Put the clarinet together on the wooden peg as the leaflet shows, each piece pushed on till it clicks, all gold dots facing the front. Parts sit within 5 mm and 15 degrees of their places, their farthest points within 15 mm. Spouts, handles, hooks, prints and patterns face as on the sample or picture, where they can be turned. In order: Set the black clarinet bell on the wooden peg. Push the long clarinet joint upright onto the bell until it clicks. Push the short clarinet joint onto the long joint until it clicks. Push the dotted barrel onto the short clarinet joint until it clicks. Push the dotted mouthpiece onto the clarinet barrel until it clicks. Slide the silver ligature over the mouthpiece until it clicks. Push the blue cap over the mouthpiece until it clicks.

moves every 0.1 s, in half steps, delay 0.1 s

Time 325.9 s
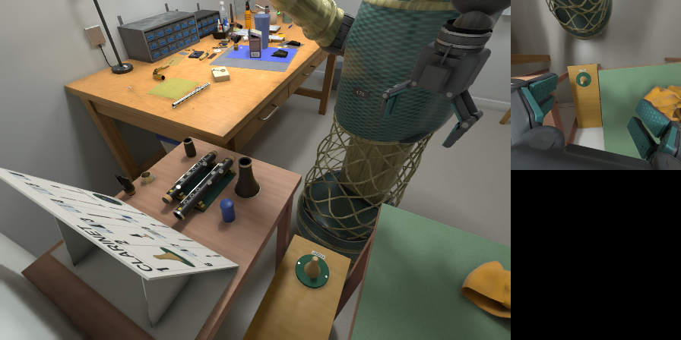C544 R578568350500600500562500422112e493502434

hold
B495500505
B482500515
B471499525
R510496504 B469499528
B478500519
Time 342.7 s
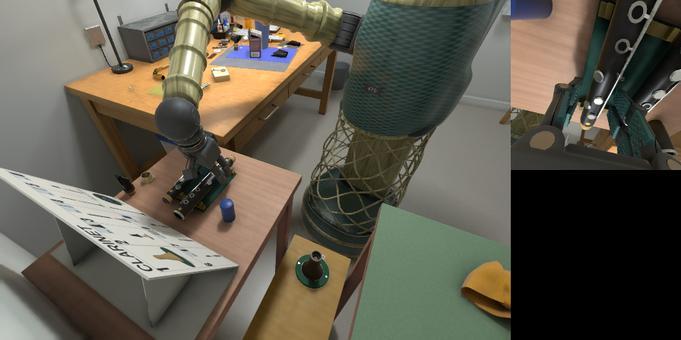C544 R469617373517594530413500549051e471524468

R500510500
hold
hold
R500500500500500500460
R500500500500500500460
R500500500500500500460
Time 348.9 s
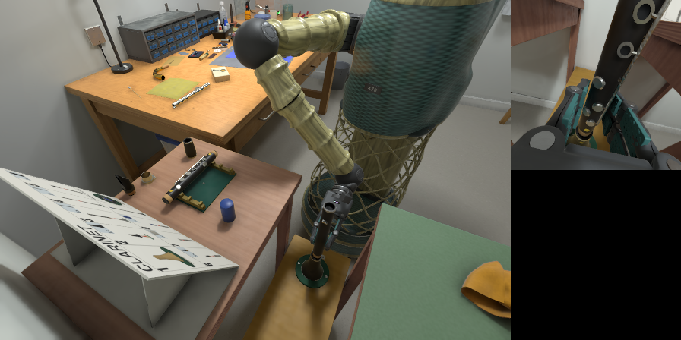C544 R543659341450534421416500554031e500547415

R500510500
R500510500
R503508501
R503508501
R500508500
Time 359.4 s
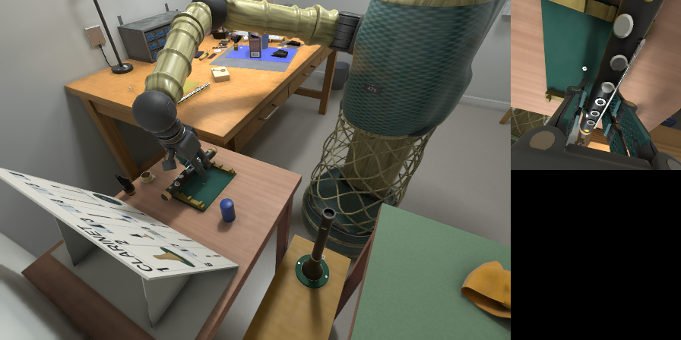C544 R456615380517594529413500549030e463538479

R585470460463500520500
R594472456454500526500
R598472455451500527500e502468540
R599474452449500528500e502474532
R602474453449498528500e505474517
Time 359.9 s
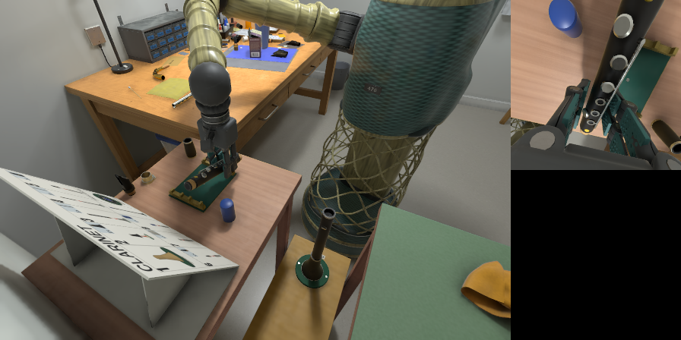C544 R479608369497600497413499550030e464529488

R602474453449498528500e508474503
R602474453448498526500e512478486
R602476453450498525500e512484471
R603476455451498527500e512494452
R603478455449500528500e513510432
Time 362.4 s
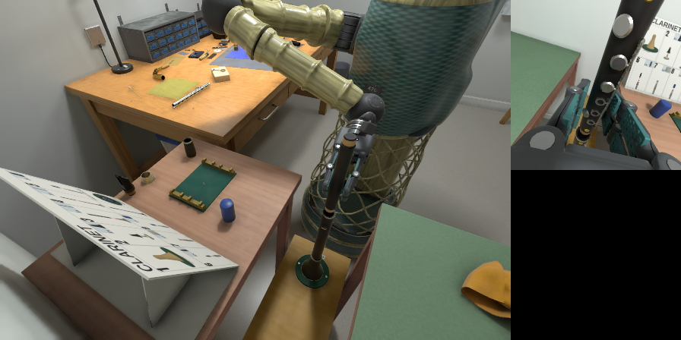C544 R543600340454534418413500549030e477534448

R503508501
R502508499
R502508499
R502510499
R500510500
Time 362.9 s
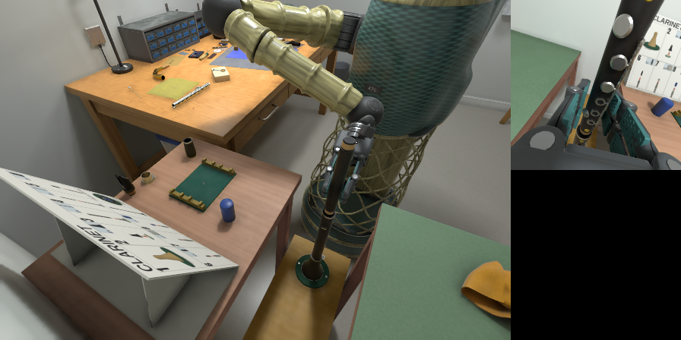C544 R543603341454534418413500549030e477535447

R500508500
R501508502
R501510502
R500510500
R500510500
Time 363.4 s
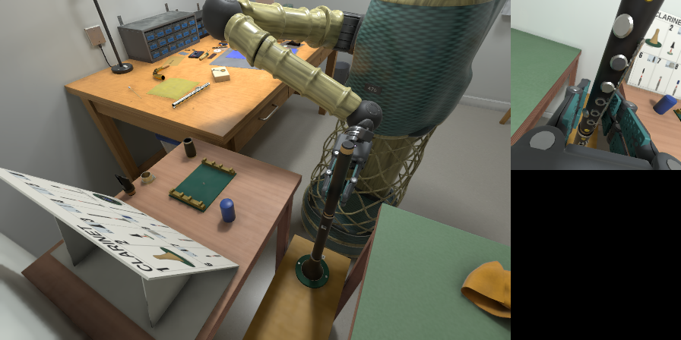C544 R543606341454534418413500549030e477537447

R500510500
R500512500
R500512500
R500512500
R497514499
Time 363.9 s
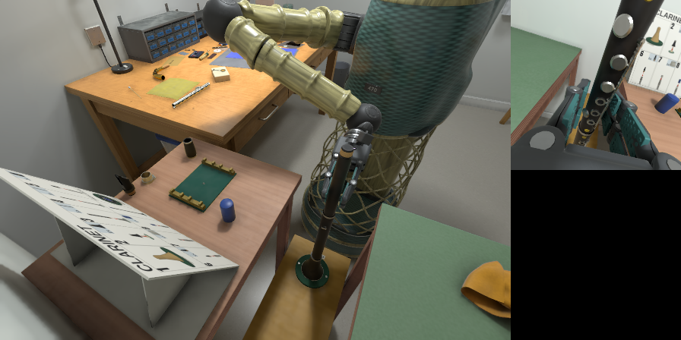C544 R543607341454533418413500549030e477539446

R497516499
hold
hold
R497508499
R497504499504498498525
R497502499
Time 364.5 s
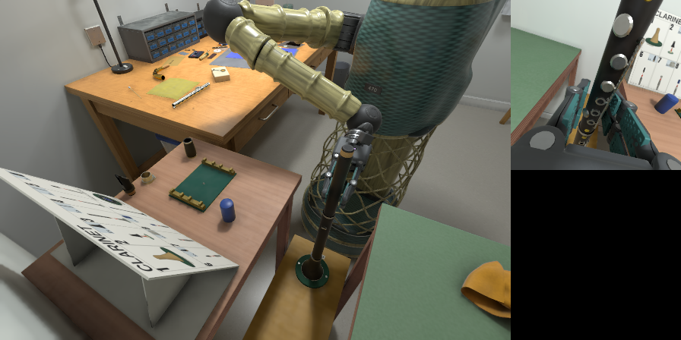C544 R543607341453533418413500549030e477539445

hold
hold
R503498501
R506494508
R511486521
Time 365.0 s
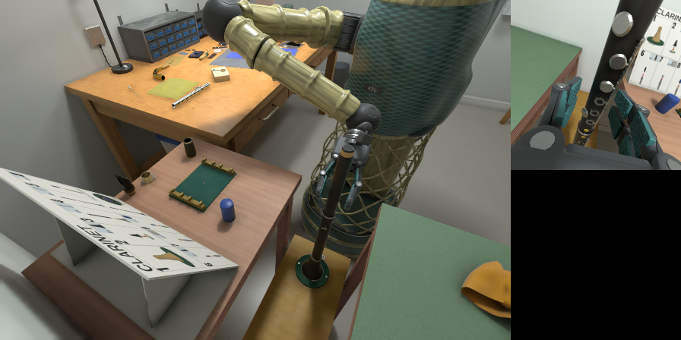C544 R543607341454534418413500549055e477539446

R521472541
R526460556
R512456566505498496500e489458546
R489460572512494493500
R457468574521492489500
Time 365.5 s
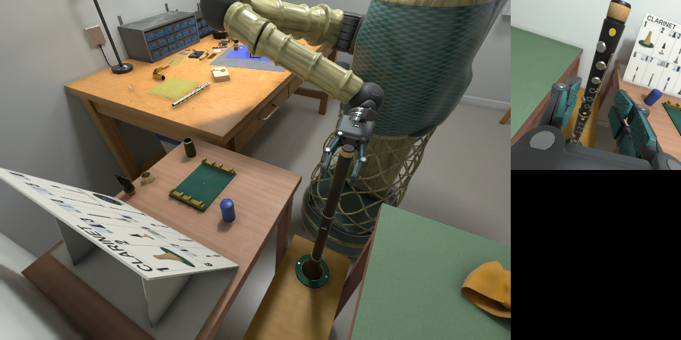C544 R547599354456538418412500547055e476532452

R433476573527490487500
R417484567531486487500
R411490561531486487500
R407494552531486487500
R405498548533486486500
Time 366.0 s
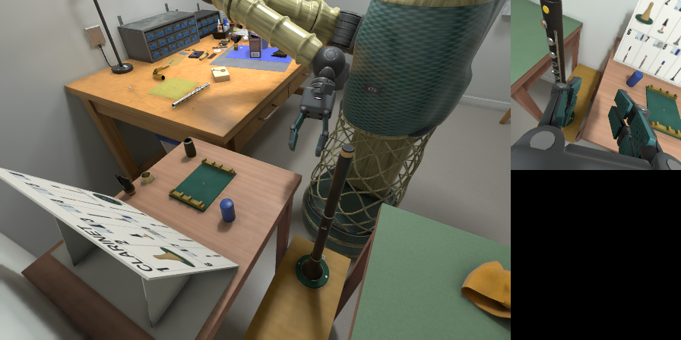C544 R527594372470562427407499537055e466522492

R402498545534488488500e505480615
R401500543532488489500
R400504540533488491500
R401506537534486492500e506498552
R402506536534486492500e501508534
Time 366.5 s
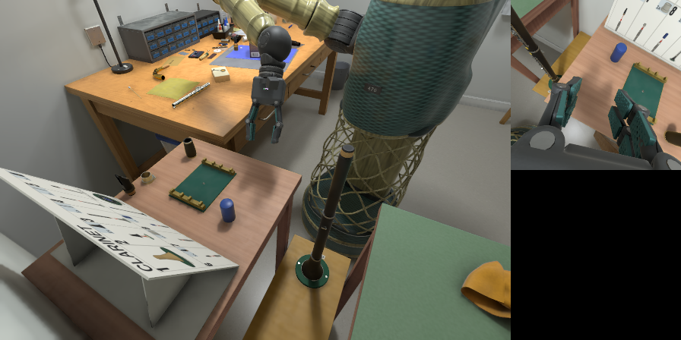C544 R500594384486583446403500525055e466517522

R401508539534488494500e498512522
R400506540534488494500
R401508539535486496500
R401508537535486496500
R401510537536488498500
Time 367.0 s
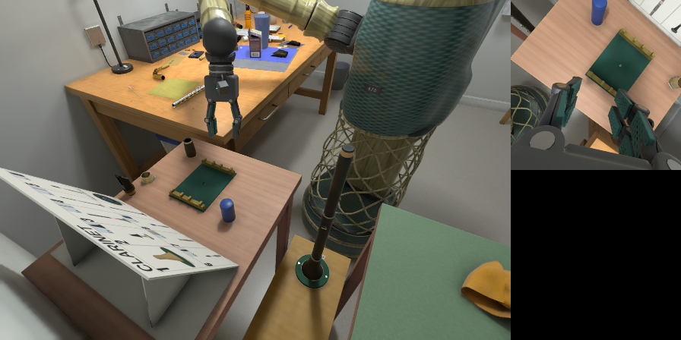C544 R473596395497596473401501512055e466520528

R401512537537488500500
R403512538532488500500
R414512533524492501500
R431512527514496503500
R455516517508498503500
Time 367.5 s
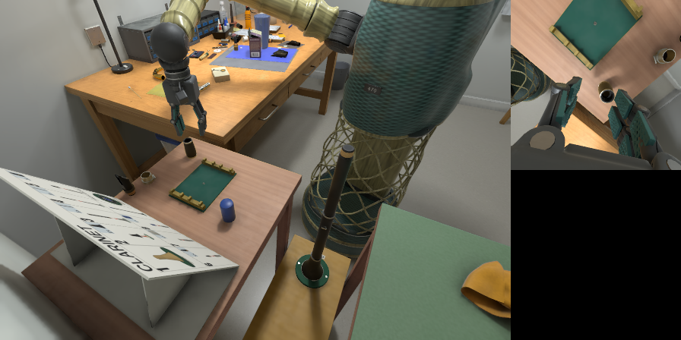C544 R448599404501600498400501503055e465521523

R477518507
R494512500
R500504500
hold
hold
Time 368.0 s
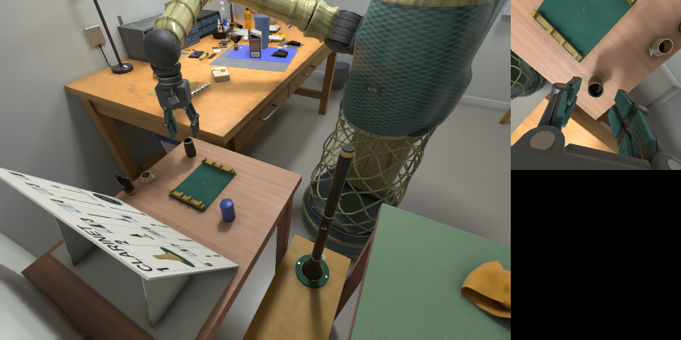C544 R443602406500600500400500502055e465522522

hold
hold
R502498499
R503498497
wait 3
R502510499
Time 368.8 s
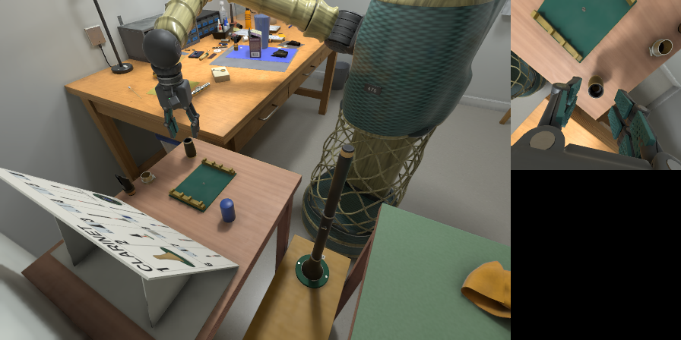C544 R444602405500600500400500502055e465522521

R501526497e493516499
R501548497
R499564498
R502562499
R502550499
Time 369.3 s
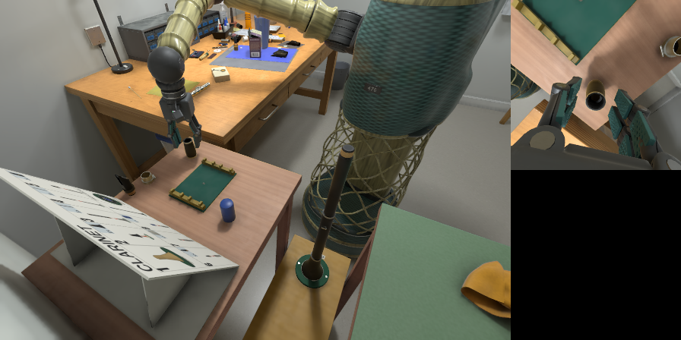C544 R443613405500600500400500502055e463526520

R502534499
R502524499
hold
R500502500
R500498500500500500460
